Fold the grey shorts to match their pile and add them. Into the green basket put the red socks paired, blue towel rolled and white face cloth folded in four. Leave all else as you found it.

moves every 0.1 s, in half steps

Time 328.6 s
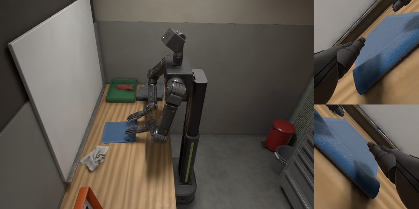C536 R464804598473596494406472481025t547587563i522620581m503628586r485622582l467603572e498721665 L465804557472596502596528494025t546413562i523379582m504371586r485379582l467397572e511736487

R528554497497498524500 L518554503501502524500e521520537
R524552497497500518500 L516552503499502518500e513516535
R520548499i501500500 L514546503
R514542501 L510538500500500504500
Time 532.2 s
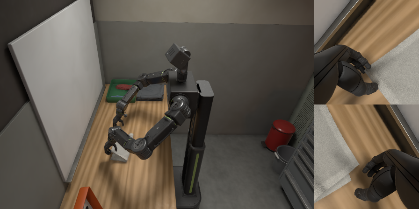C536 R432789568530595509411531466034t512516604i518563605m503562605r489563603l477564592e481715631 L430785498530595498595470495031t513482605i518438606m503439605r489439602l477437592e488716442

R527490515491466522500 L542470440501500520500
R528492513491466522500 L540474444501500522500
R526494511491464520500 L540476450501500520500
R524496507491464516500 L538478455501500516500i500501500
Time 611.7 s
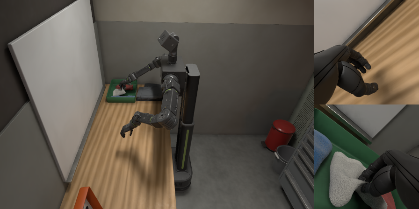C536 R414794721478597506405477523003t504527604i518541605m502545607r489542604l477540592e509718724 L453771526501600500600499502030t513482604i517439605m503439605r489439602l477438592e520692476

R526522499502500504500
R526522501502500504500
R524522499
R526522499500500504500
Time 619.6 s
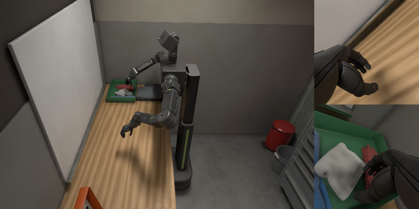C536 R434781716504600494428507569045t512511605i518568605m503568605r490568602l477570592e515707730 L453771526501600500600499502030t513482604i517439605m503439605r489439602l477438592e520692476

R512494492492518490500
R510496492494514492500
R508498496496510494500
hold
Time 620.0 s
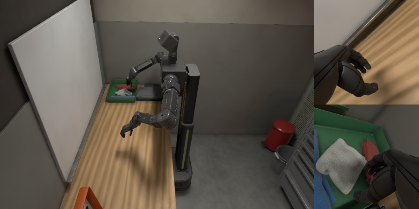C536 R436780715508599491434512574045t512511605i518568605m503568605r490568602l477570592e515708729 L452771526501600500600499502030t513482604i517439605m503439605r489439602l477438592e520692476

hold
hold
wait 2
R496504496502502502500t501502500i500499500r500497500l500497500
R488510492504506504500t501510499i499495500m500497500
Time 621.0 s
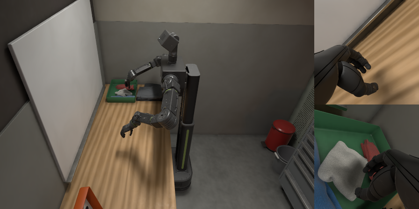C536 R431785713504600495440506580036t513516604i518564605m503565605r490566602l477567592e511716725 L452771526501600500600499502030t513482604i517439605m503439605r489439602l477438592e520692476

R480538487512512508500
R484538487512512508500
R488542490512512508500
R490546490512510508500i500499500
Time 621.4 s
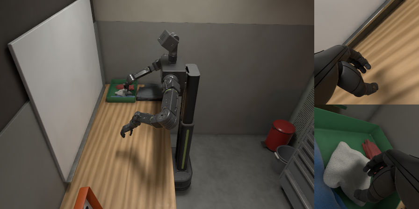C536 R428792711499600502446498584039t513514604i518566605m503565605r490566602l477567592e509724720 L453771526501600500600499502030t513482604i517439605m503439605r489439602l477438592e520692476

R492550492512508508500
R496550492510506506500
R498548494508504506500
R500544496506502504500
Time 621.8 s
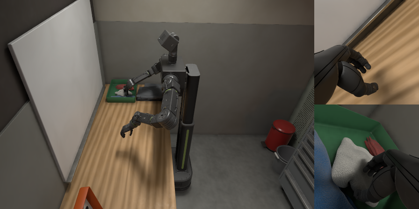C536 R427801710495600507449491585039t513514604i518565605m503565605r490566602l477567592e507731714 L452771526501600500600499502030t513482604i517439605m503439605r489439602l477438592e520692476

R502536496
R502526498
R502516500
hold
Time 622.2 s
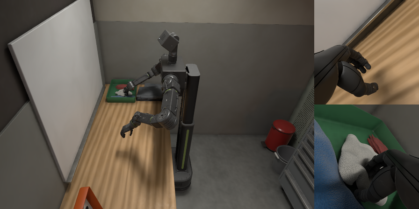C536 R426805710494599509449490585039t513514604i518565605m503565605r490566602l477567592e506733711 L453771526501600500600499502030t513482604i517439605m503439605r489439602l477438592e520692476

R504504500500500500500
hold
Rm501500500
hold
R502504502t500505500i500495500m500495500r500495500l500495500
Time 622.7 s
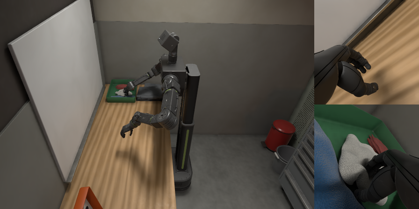C536 R427805710494599509449489585039t513514604i518566605m504565605r490566602l477567592e507734711 L453771526501600500600499502030t513482604i517439605m503439605r489439602l477438592e520692476

R502502504
R500502504m500495500r500495500l500495500
R500502504t500504500i500495500m500495500r500495500l500495500
R500502504m500495500r500495500l500495500
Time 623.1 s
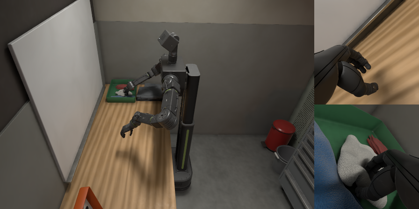C536 R426805711494599509449489585029t513519604i518562605m503560606r490559602l477560592e506733711 L453771526501600500600499502030t513482604i517439605m503439605r489439602l477438592e520692476

R502502504t500504500i500495500m500494500r500494500l500495500
R502502504t500504500i500495500m500494500r500494500l500495500
R500502504t500504500i500495500m500494499r500494500l500495500
R500502504t500504500i500495500m500494499r500494500l500495500
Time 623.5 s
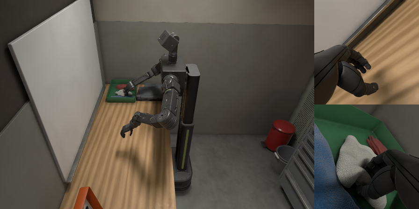C536 R426805711494599509449489585020t513523604i518558606m503554605r490552602l477554592e506733712 L453771526501600500600499502030t513482604i517439605m503439605r489439602l477438592e520692476

R500502504t500504500i500494500m500494500r500494500l500495500
R500502504t500504500i500494500m500495500r500494500l500495500
R500502504t500505500i499493500m500494500r500494500l500495500
R500502504t500506500i499492499m500493499r500494500l500494500
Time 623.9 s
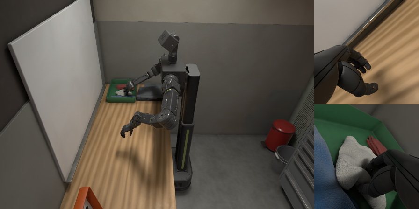C536 R425804712494599509449489585013t512526605i518554606m503549606r490545603l477547592e506733712 L453771526501600500600499502030t513482604i517439605m503439605r489439602l477438592e520692476

R500502504t501506500i500491499m500493499r500494499l500494500
Ri500496499m500492499r500494499l500494500
Rt501503499m500492499
R502502500t501507498i500495499m500496498r500499500
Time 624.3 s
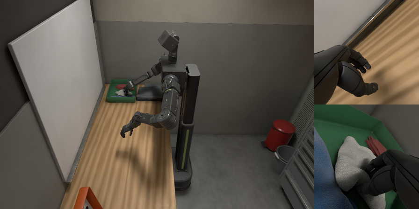C536 R425804712494599509449489585012t512524606i518552606m503545607r489539602l476541592e506733712 L453771526501600500600499502030t513482604i517439605m503439605r489439602l477438592e520692476

Rt502523492i499487496m501493495l501500500
Rt505537483i499480492m501490493
R502502500t507544474i498476488m501486492
R502500500
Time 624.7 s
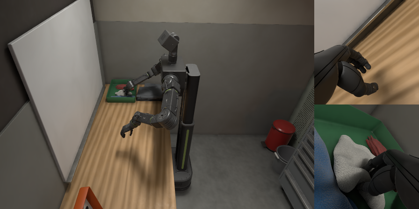C536 R425804712494599509449489585006t512528605i521547605m505546606r489542604l477541592e506733712 L453771526501600500600499502030t513482604i517439605m503439605r489439602l477438592e520692476

Rt507542475i495480490r502494497
hold
Ri497479489r502493496
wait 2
R500490504
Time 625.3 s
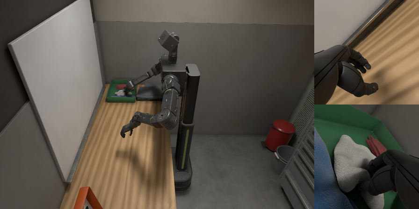C536 R425804712494599509449490585005t512529605i519547605m508546606r490540602l477541592e506733712 L453771526501600500600499502030t513482604i517439605m503439605r489439602l477438592e520692476

R496480506498498500500r500495497
R494464510498496498500
R491454514496494498500
R491446516496494498500
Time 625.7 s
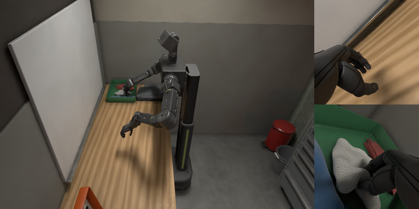C536 R424800713495600508447491584005t512529605i519547605m508546607r489540602l477541592e506730714 L452771526501600500600499502030t513482604i517439605m503439605r489439602l477438592e520692476

R489442516496494498500
R487440516496490498500r502495498
R487440516496486496500
R485438517496484496500
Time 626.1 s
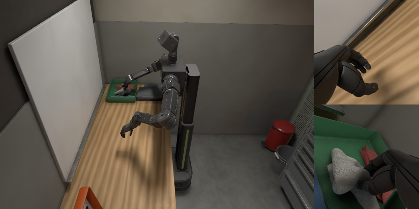C536 R422790716496600505443494582005t513529605i519547605m508546607r490540602l477541592e507725718 L453771526501600500600499502030t513482604i517439605m503439605r489439602l477438592e520692476

R485440515496484496500
R483442515496484498500
R483446513496484498500
R484452509496482498500
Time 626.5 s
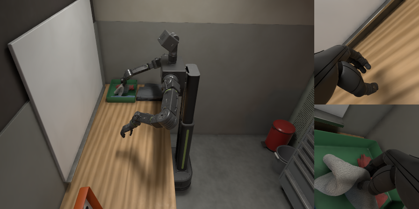C536 R419780719498600503435496576005t513529605i519547605m508546607r490539602l477541592e507719722 L452771526501600500600499502030t513482604i517439605m503439605r489439602l477438592e520692476

R484460507496478498500
R482464505498476498500
R482468505498474500500
R482470503498474500500
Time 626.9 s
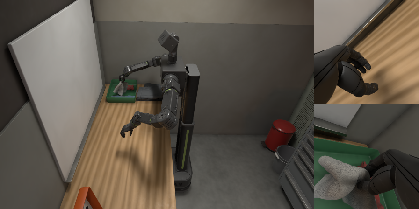C536 R416774720499600501425499567005t514529605i519547605m508546606r490539602l477541592e506715724 L453771526501600500600499502030t513482604i517439605m503439605r489439602l477438592e520692476

R482470503498474500500
R482472503500474500500
R480474503500474500500
R480478503500474500500
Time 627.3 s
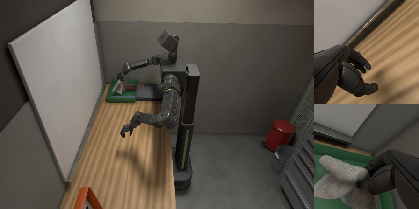C536 R412770720499600501416499554005t514529605i519547605m508546606r490538602l477541592e506713725 L453771526501600500600499502030t513482604i517439605m503439605r489439602l477438592e520692476

R480482501498474500500
R480486499498474500500
R482488501500478500500
R486494499500482500500
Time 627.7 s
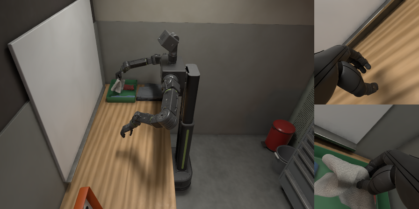C536 R409767720500600500409500541005t515529605i519547605m508546606r490538602l477541592e504711725 L452771526501600500600499502030t513482604i517439605m503439605r489439602l477438592e520692476

R490496500500486500500
R494498500
hold
hold
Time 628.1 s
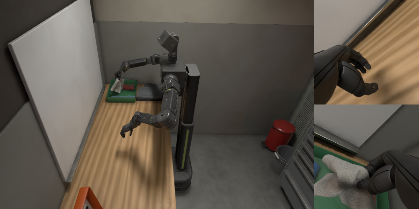C536 R407767720500600500407500536005t515529605i519547605m507546606r490538602l477541592e503712725 L452771526501600500600499502030t513482604i517439605m503439605r489439602l477438592e520692476

hold
hold
hold
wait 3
R492498502
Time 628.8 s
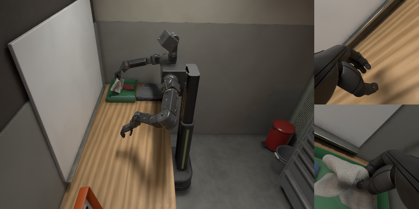C536 R407767720500600500407500536005t515529605i519547605m507546606r490538602l477541592e503712725 L452771526501600500600499502030t513482604i517439605m503439605r489439602l477438592e520692476

R480498505
R466500507
R458502508
R456502510
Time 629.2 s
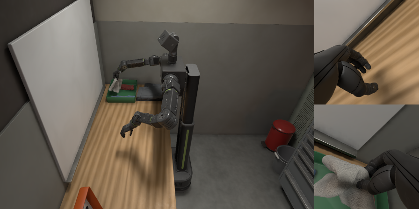C536 R401767722500600500407500536005t515529605i519547605m507546606r490538602l477541592e499714722 L452771526501600500600499502030t513482604i517439605m503439605r489439602l477438592e520692476

R462502508
R472504507
R482512503502498502500
R488524504502496502500
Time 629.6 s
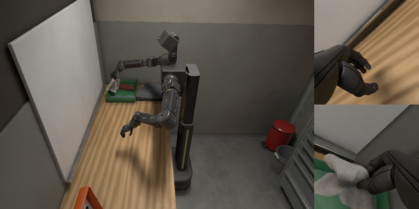C536 R396769723500600500406500535005t515529605i519547605m507546606r490538602l477541592e493716718 L452771526501600500600499502030t513482604i517439605m503439605r489439602l477438592e520692476

R492538502502494502500e488510488
R498542500502494504500
R502542500502494504500
R514536501502492504500
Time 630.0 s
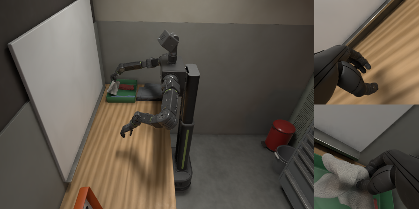C536 R395776723498600501405498532004t515530605i519548605m507546606r490538601l477541592e492718717 L452771526501600500600499502030t513482604i517439605m503439605r489439602l477438592e520692476

R524530501500492504500
R536528499500492504500
R542524500500492504500
R546524498502490504500
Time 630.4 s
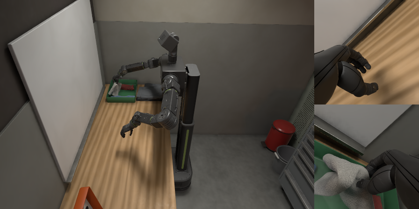C536 R400781723496600501404496527004t516530605i519548605m507546606r490538601l477541592e497719719 L453771526501600500600499502030t513482604i517439605m503439605r489439602l477438592e520692476

R546522500502490502500
R544524498500490502500
R542522500500492502500
R540522498500492504500
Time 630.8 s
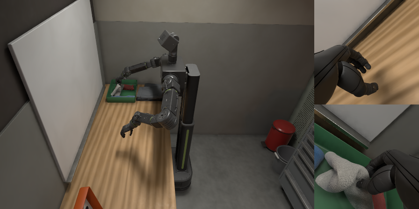C536 R407785723494600502403494522004t516530605i519548605m507546606r490537601l477541592e503718722 L453771526501600500600499502030t513482604i517439605m503439605r489439602l477438592e520692476

R540522498500490504500
R542522498500490502500
R542520498500490502500
R542520498500492502500
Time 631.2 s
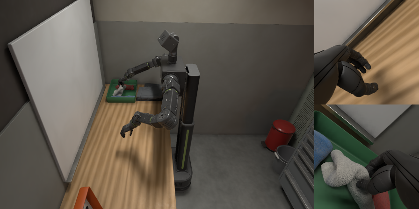C536 R414789723492600501402492516004t516530605i519548605m507546606r490537601l477541592e508717724 L453771526501600500600499502030t513482604i517439605m503439605r489439602l477438592e520692476

R542520498500490502500
R542520498500490502500
R542518498500490502500
R542518498500492502500
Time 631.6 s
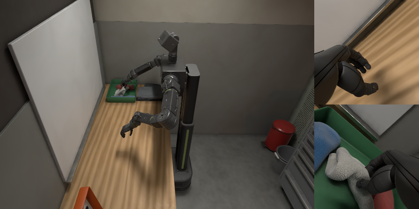C536 R421792722491600501401491511004t516530605i519548605m507546606r490537601l477541592e512715726 L453771526501600500600499502030t513482604i517439605m503439605r489439602l477438592e520692476

R542518500500492502500
R540516500500492502500
R536514499500492502500
R530510499
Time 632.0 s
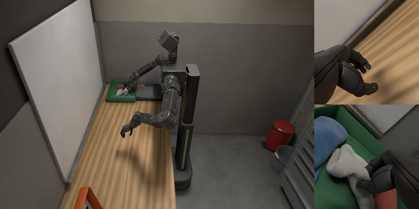C536 R427795723490599501401490506004t516530605i519548605m508546606r491537601l477541592e516713727 L453771526501600500600499502030t513482604i517439605m503439605r489439602l477438592e520692476

R524508499500496500500
hold
hold
R504498498
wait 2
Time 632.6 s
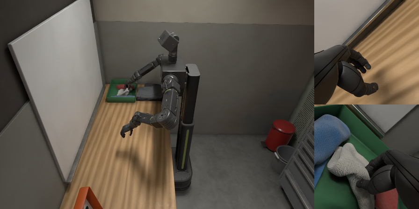C536 R429796722490599500401490505004t516530605i519548605m507546606r491537601l477541592e518713728 L452771526501600500600499502030t513482604i517439605m503439605r489439602l477438592e520692476

hold
R504502500500500502500
R508506498500498502500
R510510498
R512510498500498502500
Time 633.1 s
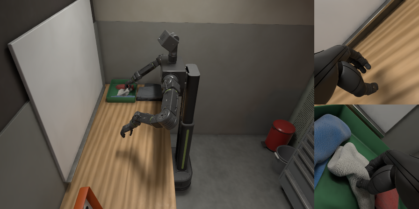C536 R430797722489599500401489504004t516530605i519548605m508546606r491537601l477541592e518713728 L452771526501600500600499502030t513482604i517439605m503439605r489439602l477438592e520692476

R512510498500498502500
R510508498500498504500i497478489
R508506498
hold
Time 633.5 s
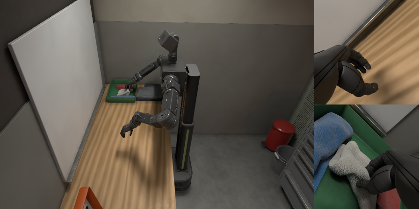C536 R431799722488599500401488503004t516530605i518548606m507546606r491536601l477541592e520714727 L453771526501600500600499502030t513482604i517439605m503439605r489439602l477438592e520692476

hold
hold
R502498500t502539476i498478489r500499499l499500500
R502496500t500528486i498487494m497493496r499506501l498505501
R502494500502500498500t497504497i500504499m496508499r498518503l498517501
